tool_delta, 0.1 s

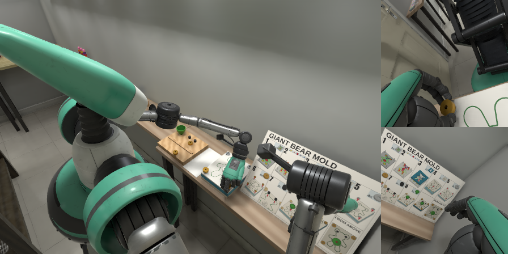R 248 440 259, 0 100 0, 83 0 55, 96, tips 15 -12 123, 21 106 124, 4 106 125, -13 107 122, -28 104 102. L 136 742 571, 1 100 0, 52 0 85, 20, tips 16 -30 124, 24 -65 125, 6 -65 126, -10 -43 56, -22 -42 51. Base. Camera 810, -2 60 80, 100 3 0

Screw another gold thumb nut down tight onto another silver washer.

R499500500 L499500500500500493500t500501500i500499500m500499500r500500500l500500500 B500500500
